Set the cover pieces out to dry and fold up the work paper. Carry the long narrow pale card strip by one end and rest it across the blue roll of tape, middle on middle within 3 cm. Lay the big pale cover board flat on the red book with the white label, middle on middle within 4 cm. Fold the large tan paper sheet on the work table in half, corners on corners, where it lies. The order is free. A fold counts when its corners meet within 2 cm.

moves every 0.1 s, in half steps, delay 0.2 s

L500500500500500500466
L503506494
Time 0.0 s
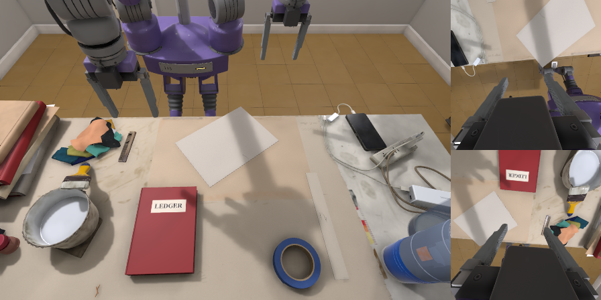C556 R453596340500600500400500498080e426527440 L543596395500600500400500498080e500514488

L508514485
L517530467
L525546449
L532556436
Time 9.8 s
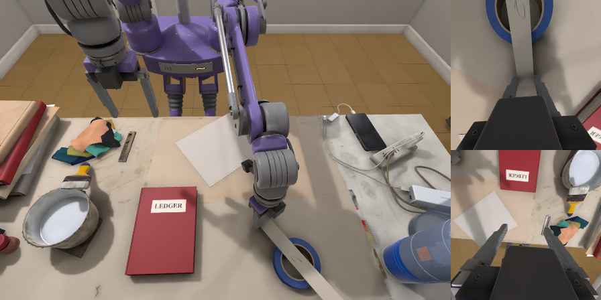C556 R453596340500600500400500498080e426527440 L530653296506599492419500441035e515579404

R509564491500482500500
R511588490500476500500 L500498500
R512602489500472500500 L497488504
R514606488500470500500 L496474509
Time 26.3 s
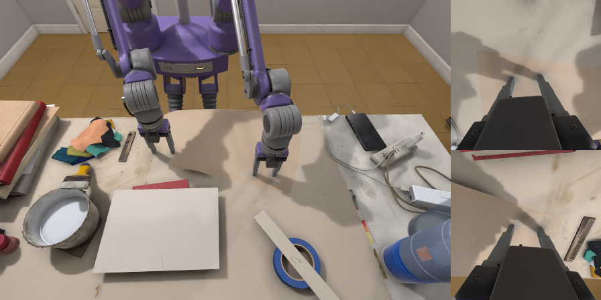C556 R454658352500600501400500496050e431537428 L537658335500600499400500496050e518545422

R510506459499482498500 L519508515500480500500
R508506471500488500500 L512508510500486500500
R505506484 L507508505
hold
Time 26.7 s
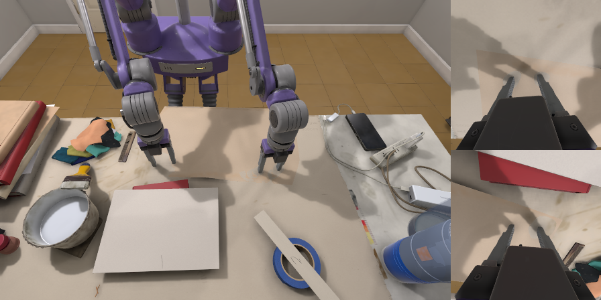C556 R456658343500600500402500481050e432541424 L541658339500600500402500481050e519543424

hold
hold
hold
hold
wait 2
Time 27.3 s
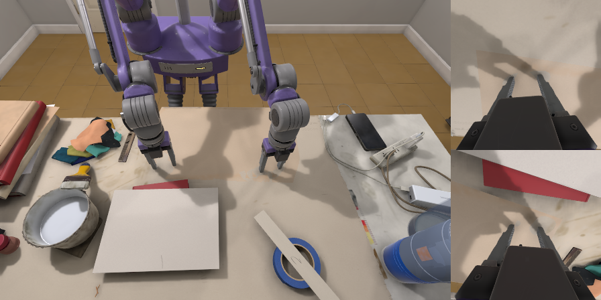C556 R456658342500600500402500479050e432541424 L541658339500600500402500479050e519543424

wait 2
R501498497 L501500502
R502490499 L501490502
R501472502 L502472504
R499458507 L503456510501500502500
R498456514501500493500 L509452522499502507500
R497460520501504484460 L520456535499506516500
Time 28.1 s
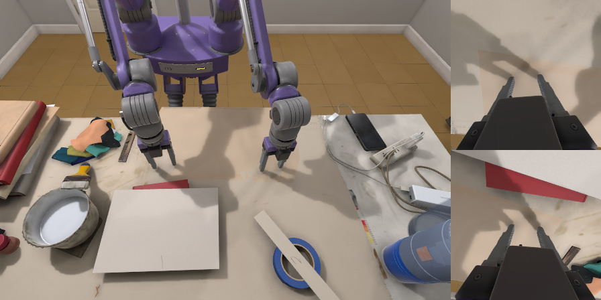C556 R456654342500600500402500479050e431539426 L542654340500600500402500479050e519540426

R491468527502508474460 L537464553498510526500
R489476535504510464460 L549470569498514535500
R489480540503512458460 L554472578496514540500
R487482540504514455467 L555472580496516540500
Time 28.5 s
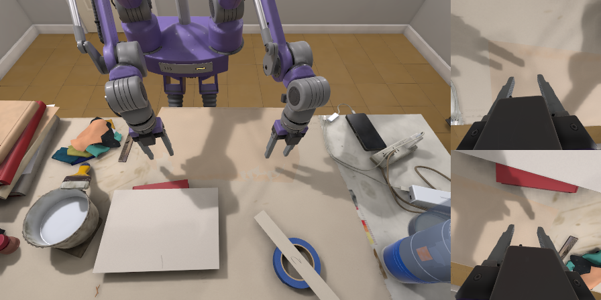C556 R455646347514599501402514483040e426532432 L547645349486599499402486484050e524534434

R487480540505514453500 L556474581496516540500
R487480540505512453500 L556476581498516539500
R487480540504512455500 L550486584498512535500
R486484543504512460500 L543500588500510527500
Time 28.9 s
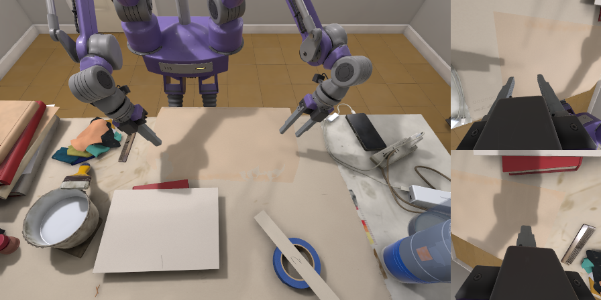C556 R452642355546589501411546493000e419528437 L559639366457590499410457496050e534534439

R487496554503510467500 L530520593501506515500
R488514565503506476500 L521536593501502506500
R490532577 L516542591
R492544585 L515540585
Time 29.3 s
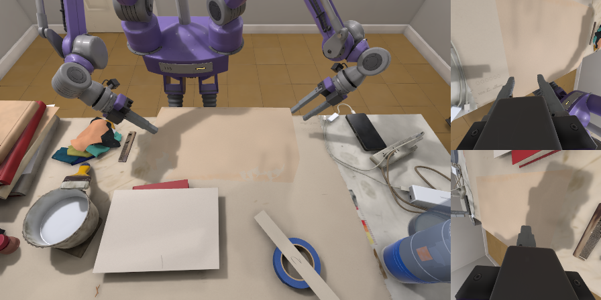C556 R450640366568573498427568501000e414527439 L567641385443582501418443502050e541535442

R494546584502500499500 L509532565
R493544578 L506522542
R495534559 L504510521
R498522539
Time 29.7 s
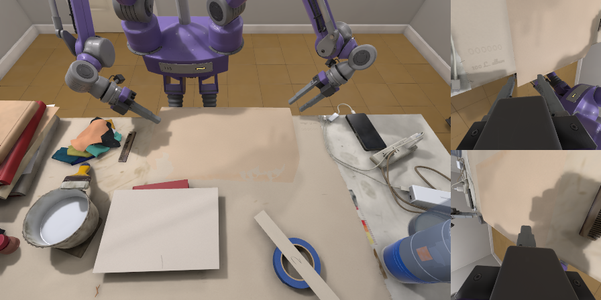C556 R448648383571570497430571502000e412528438 L569648401442582501418442502050e543535445

R498510519 L500500500
R499504507
hold
hold
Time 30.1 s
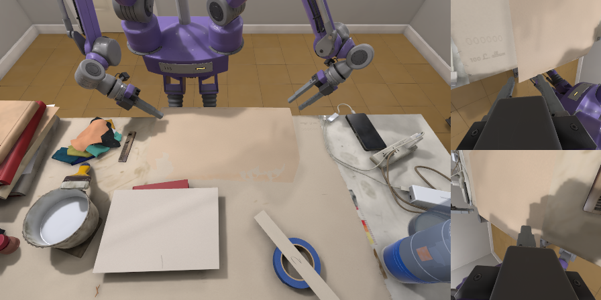C556 R447652391571570498430571502000e412528437 L570649403443582501418443502050e543535445

R499504498 L498512501
R497510499 L496524500
R497516499 L488540499
R497518499 L482550500
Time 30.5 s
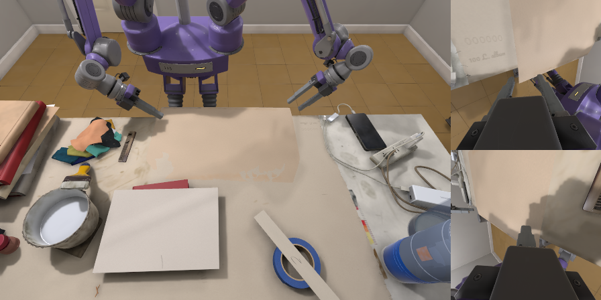C556 R447654391571571498429571502000e412529436 L569651403443582502418443502050e544536445

R498514501 L473542500
R500508500 L467522501
R500506500 L467496501
L473472500
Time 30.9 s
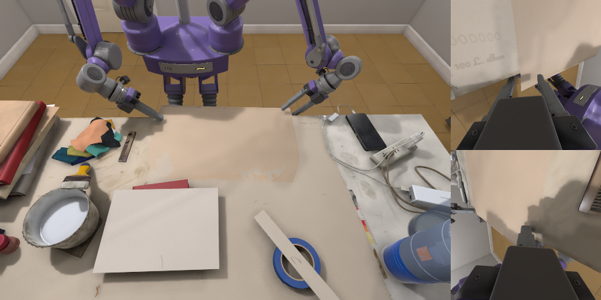C556 R447656390571570498430571502000e411531433 L564659403442582502418442502050e546539441

L483456493
L490454480
L493464456
L495478433
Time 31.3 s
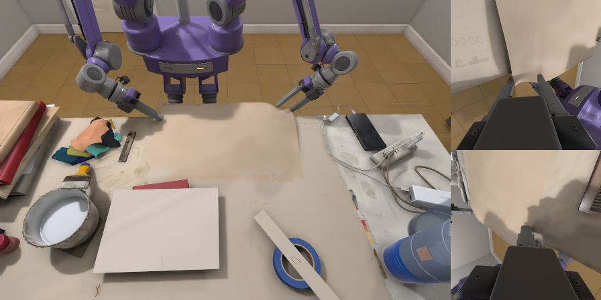C556 R447656390571570498430571502000e411531433 L560652401443582502418443502050e540533444

L495490412
L495496403
L495498403
L496500410
